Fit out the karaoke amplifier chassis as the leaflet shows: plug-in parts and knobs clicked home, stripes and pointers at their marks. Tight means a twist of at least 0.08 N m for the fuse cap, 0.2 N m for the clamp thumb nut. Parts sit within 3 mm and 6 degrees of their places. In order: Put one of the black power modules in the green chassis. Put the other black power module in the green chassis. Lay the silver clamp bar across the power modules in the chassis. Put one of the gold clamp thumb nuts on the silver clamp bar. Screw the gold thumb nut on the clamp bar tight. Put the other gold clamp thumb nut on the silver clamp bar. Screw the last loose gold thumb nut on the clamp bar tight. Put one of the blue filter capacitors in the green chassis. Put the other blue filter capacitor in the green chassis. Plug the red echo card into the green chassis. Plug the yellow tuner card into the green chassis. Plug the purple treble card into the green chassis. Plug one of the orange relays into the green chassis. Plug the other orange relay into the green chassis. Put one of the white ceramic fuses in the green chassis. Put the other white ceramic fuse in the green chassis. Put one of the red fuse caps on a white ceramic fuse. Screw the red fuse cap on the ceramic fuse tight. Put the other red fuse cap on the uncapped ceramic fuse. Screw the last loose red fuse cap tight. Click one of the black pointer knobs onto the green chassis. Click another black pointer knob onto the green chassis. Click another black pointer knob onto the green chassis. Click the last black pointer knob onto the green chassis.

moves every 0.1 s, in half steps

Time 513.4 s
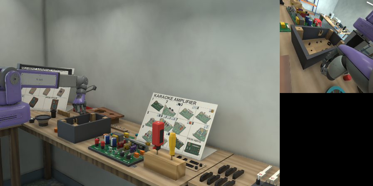C512 R414638740517599497482500402015t515531621i523562623m506561622r492528567l483530558e395585748

R513426416500480502500
R520446399500482502500
R528464389498482500500
R536476387498484500500r500501498
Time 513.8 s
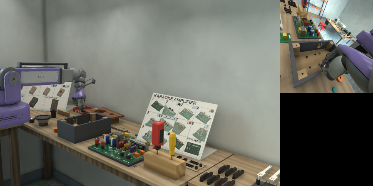C512 R418626722516599500496501400015t515531621i523562623m506561622r492528565l483531556e394575729

R548486392498488502500
R558492396498492502500
R564498398
R562498398500502500500
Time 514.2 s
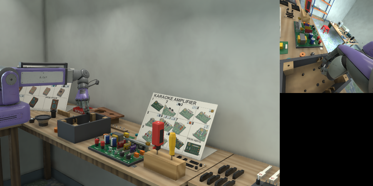C512 R427624704514599501502500400015t515531621i523562623m506561622r492529564l483531556e400573710

R562500396500508500500
R560500396498510500500
R560500394498514500500
R558498394498518500500
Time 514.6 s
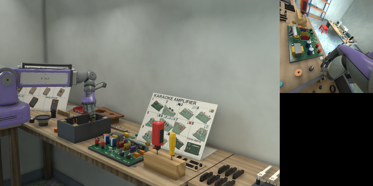C512 R440624681513599500496501400015t515531621i523562623m506561622r492529564l483531556e411573693

R558498394498524500500
R556500394498526500500
R552500392500530500500
R548500390500532502500
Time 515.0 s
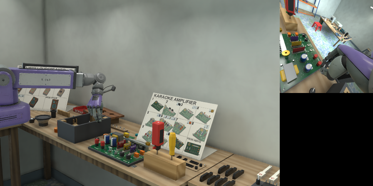C512 R450624662512599498481500402015t515531621i523562623m506561622r492529564l483531556e425573678

R546502390498538502500
R546510392498540500500
R554524402498544500500
R557540414500542500500
